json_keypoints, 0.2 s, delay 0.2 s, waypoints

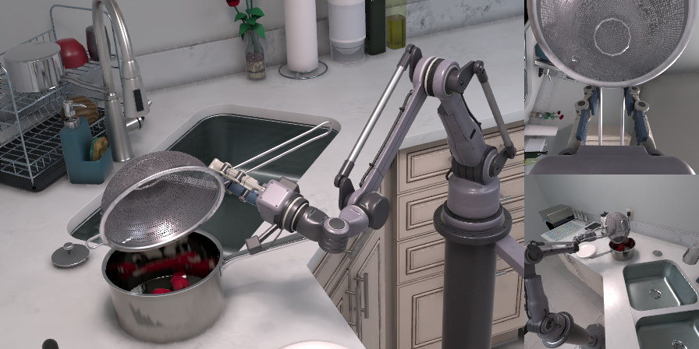R 574 80 285, 57 -78 25, 24 45 86, 37. Camera 906 1408 1039, -26 -84 -49, -94 33 -8
{"arm": {"points": [505.2, 173.3, 254.7, 567.2, 66.9, 260.4, 581.0, 92.7, 309.1]}}

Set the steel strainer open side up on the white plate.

{"arm": {"points": [490.5, 175.9, 266.1, 560.6, 75.7, 264.0, 569.7, 92.4, 307.5]}}
